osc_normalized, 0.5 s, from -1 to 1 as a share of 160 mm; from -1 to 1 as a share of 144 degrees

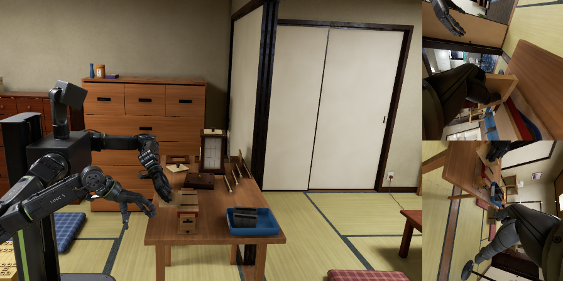R 450 -419 960, 44 -37 -82, 65 76 0, 81, tips 13 -10 103, 18 89 104, 3 90 105, -11 90 102, -24 88 86. L 521 -117 889, 59 -1 -81, -4 100 -5, 8, tips 13 -29 105, 20 -49 106, 5 -50 106, -8 -35 49, -18 -35 44. Base. Camera 623 -1336 1492, 5 96 -27, 100 -4 4

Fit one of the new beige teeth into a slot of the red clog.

[0.000, 0.000, 0.000, 0.000, 0.000, 0.000, -1.00, 0.000, 0.000, 0.000, 0.000, 0.000, 0.000, 0.000, 0.000, 0.000, 0.000, 0.000, 0.000, 0.000, 0.000, 0.000, 0.000, 0.000, 0.000, 0.000, 0.000, 0.000, 0.62, -0.003, 0.070, 0.013, 0.006, -0.055, 0.015, 0.001, -0.048, 0.013, 0.000, 0.000, 0.000, 0.000, 0.000, 0.000, 0.000, 0.000, 0.000]
